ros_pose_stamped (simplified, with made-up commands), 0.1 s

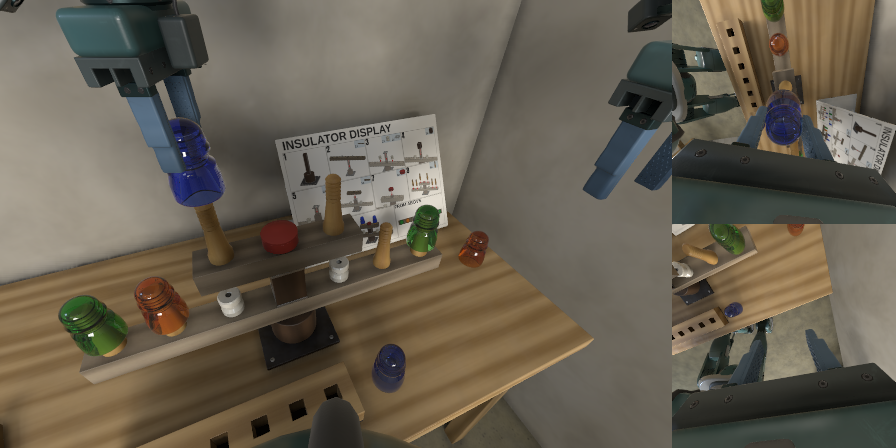R 372 -298 376, 1 0 -100, 24 -97 0, 59. L 401 160 398, -1 0 -100, 100 -2 -1, 47. Base. Head 0 40. Camera 114 0 534, 76 0 -64, 0 -100 0
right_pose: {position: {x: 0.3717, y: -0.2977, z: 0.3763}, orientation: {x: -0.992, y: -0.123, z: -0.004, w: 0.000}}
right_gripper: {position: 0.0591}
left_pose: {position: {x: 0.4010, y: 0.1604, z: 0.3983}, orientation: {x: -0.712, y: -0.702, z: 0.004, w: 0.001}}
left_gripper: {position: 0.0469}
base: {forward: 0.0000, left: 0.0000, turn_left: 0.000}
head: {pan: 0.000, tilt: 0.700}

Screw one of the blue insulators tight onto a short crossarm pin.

right_pose: {position: {x: 0.3715, y: -0.2976, z: 0.3764}, orientation: {x: -0.992, y: -0.123, z: -0.004, w: 0.000}}
left_pose: {position: {x: 0.4029, y: 0.1630, z: 0.3886}, orientation: {x: -0.713, y: -0.702, z: -0.001, w: -0.004}}
left_gripper: {position: 0.0370}
head: {pan: 0.003, tilt: 0.702}
